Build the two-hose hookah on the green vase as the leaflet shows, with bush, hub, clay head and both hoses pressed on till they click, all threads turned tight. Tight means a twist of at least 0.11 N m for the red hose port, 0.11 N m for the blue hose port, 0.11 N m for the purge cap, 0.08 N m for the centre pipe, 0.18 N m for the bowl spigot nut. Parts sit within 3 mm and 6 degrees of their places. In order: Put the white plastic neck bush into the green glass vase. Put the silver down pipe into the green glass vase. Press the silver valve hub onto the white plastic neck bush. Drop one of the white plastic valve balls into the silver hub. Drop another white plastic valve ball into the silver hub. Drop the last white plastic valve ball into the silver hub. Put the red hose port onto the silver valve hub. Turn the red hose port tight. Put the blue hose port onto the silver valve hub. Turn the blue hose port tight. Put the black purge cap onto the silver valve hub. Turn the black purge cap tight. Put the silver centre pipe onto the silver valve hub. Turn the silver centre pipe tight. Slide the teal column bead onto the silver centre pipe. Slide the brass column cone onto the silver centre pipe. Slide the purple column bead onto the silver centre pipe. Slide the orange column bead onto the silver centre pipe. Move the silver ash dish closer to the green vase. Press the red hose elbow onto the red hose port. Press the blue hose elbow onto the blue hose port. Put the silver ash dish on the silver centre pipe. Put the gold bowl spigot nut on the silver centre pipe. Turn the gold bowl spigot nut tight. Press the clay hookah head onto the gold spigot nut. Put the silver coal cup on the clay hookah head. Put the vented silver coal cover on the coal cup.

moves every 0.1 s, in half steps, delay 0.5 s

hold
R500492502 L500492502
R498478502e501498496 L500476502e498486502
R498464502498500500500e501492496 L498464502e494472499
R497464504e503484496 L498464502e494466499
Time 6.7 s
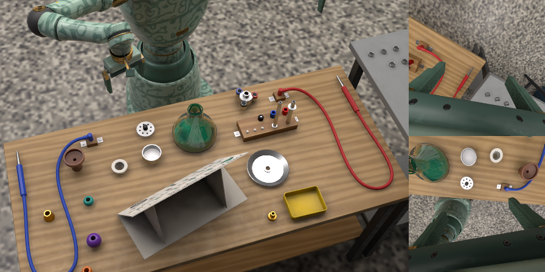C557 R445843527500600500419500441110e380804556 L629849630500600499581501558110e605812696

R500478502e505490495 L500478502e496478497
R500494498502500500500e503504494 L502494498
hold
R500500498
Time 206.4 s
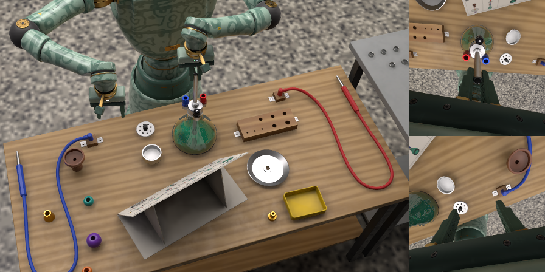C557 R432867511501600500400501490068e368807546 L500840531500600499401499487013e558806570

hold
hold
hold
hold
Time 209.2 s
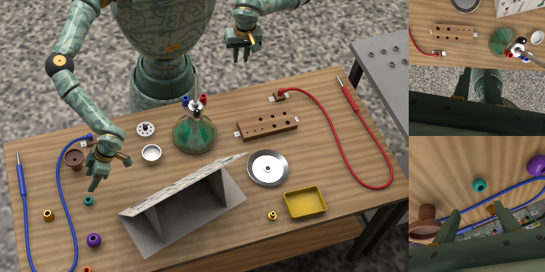C557 R412909464455584470537487408063e397835533 L543833544499600499401498487022e593802597

L542590527e514564547
L519576520
L506550513
L499526508
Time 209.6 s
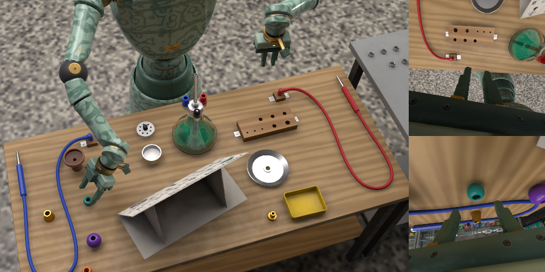C557 R411915460450579465558500418063e402839533 L567847551499600499401499487022e604815613

L498508502
hold
hold
hold
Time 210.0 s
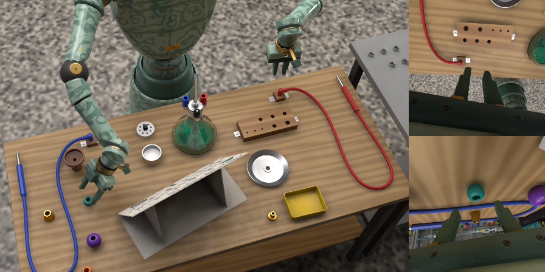C557 R411915460450579464558500419063e402839533 L575865556499600500401499487022e606826621

hold
hold
L498500500
hold
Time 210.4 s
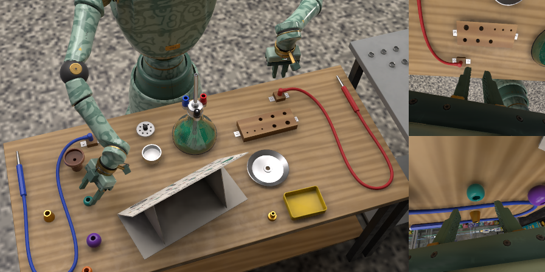C557 R411916460450579464558500419063e402839533 L575867557499600499401499487022e606826621

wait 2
R502512500 L500498500
R506526499
R504534500
R502536502
R500526502
R500514500
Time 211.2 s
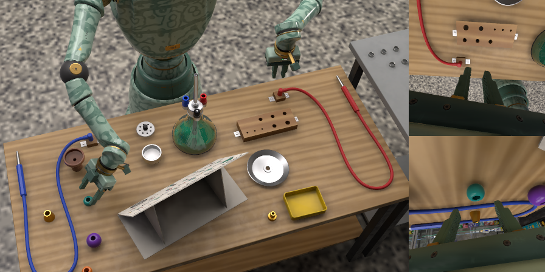C557 R411916460450579464558500419063e403840534 L575867557499600499401499487022e606827621

R500504500
R500500500500500500495
hold
R500500502500500498495
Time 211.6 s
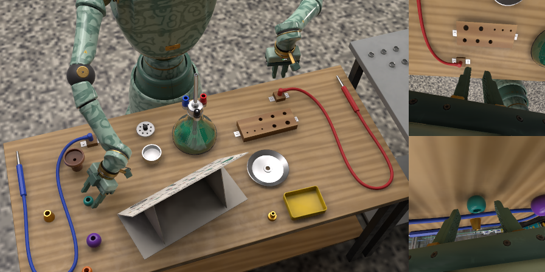C557 R412924460450579465558500419063e409844535 L575867556499600499401499487022e606827621

hold
R500498500500500500495
R500498500
R500498502500500500495
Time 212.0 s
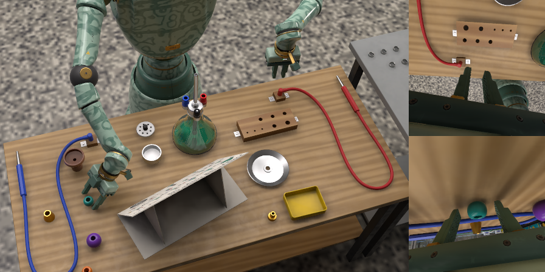C557 R412925460450579464558500419058e410845535 L575867556499600499401499487022e606827621

hold
R498498500498500500495
hold
R500500500500500500495
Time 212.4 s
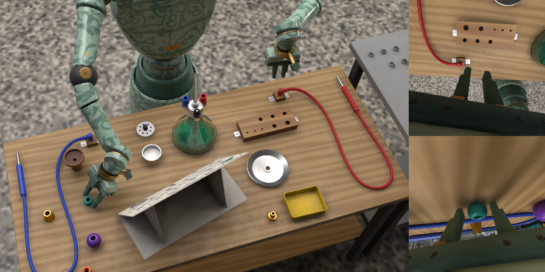C557 R412925460450579464558500419048e409845535 L575867556499600499401499487022e606827621

hold
R500498502500500500495
hold
hold
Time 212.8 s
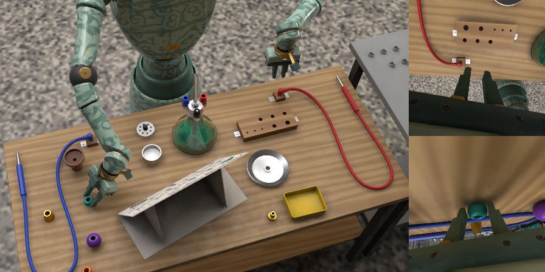C557 R412925460450579464558500419038e409845535 L575867556499600499401499487022e606827621

R500488500
R502472504502498500500e481476492
R512450513508490497500e458456489
R523432523514482496500
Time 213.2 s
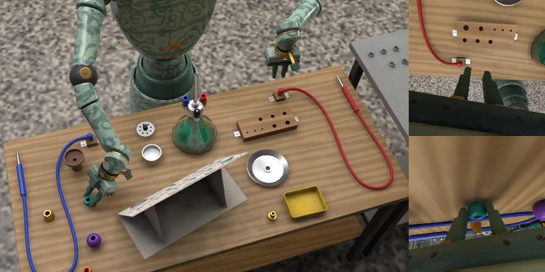C557 R412925460450579464558500419034e409845535 L575867556499600499401499487022e606827621

R537420538520470496500
R553414552525460493500
R560414559529452490500
R564418563529448490500
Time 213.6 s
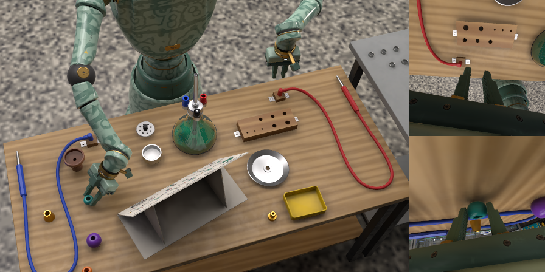C557 R412920460451579464560500420034e403839533 L575867556499600500401499487022e606827621

R566420565525444491500
R566420565521444489500
R566418565519442490500
R566418567517440488500
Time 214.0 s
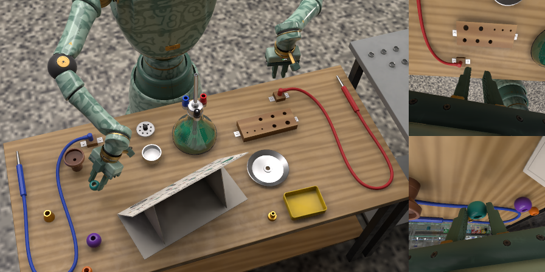C557 R422903470464587465578508438034e389827534 L575867556499600500401499487022e606827621

R568418566512440486500e483464508
R568418566510440487500
R568418564507440487500
R568416566502440486500
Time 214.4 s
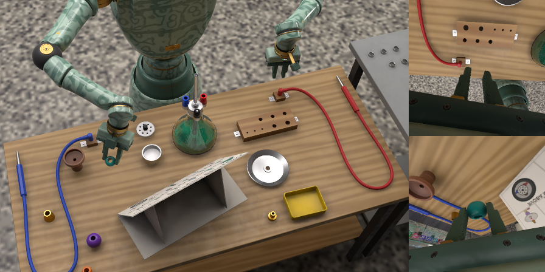C557 R436885484485594469597509478034e382819537 L575867556499600500401499487022e606827621

R568416566500440482500
R568414566496440482500
R568416566492440483500
R572416566490440481500
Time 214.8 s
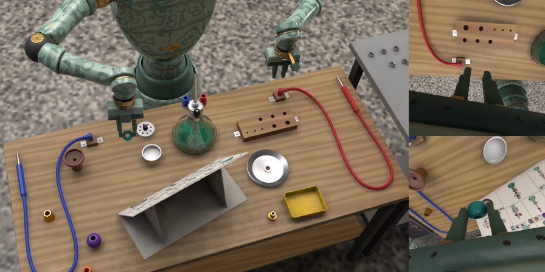C557 R451867499506597475597500524034e379812538 L575867556499600500401499487022e606827621

R574418566485440478500
R576420563481440478500
R573432556479444478500
R568448544480452480500
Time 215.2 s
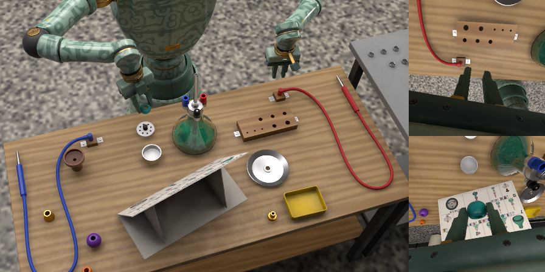C557 R465848513528594480576491564034e380808538 L575867556499600500401499487022e606827621

R553470526484466484500
R536488512489480489500
R517498504495490495500
hold
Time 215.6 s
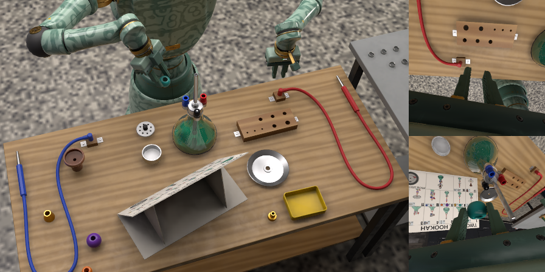C557 R481831527549586486539492592034e386806535 L575867557499600500401499487022e606827621

hold
R512502501e508494497
R526506499
R542510497
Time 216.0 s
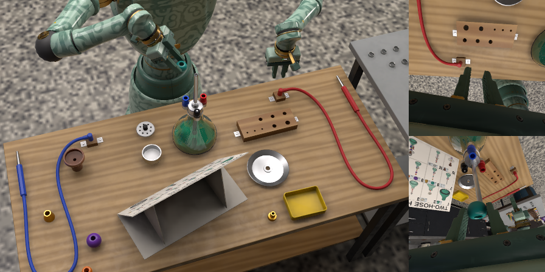C557 R491825532560579490517500599034e390809533 L575867556499600500401499487022e606827621

R548512496498502498500
R536510498
R518508500
R506508499
